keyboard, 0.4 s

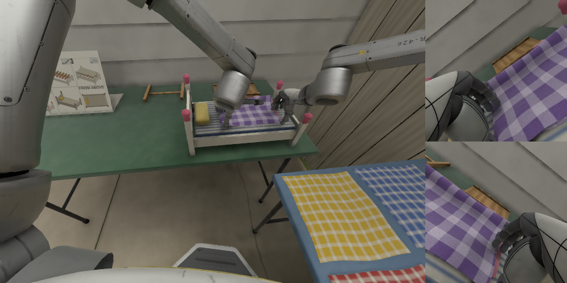R 271 388 497, -3 99 14, -11 -14 98, 64, tips 12 10 134, 25 91 135, 6 91 135, -12 92 131. L 50 386 482, 0 99 14, 11 14 -98, 65, tips 12 -10 134, 25 -91 135, 6 -91 136, -11 -91 131. Base. Head 6 48. Camera 519, 0 75 67, 100 0 0

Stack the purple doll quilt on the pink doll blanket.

R> r1 L> a1 r1 s1
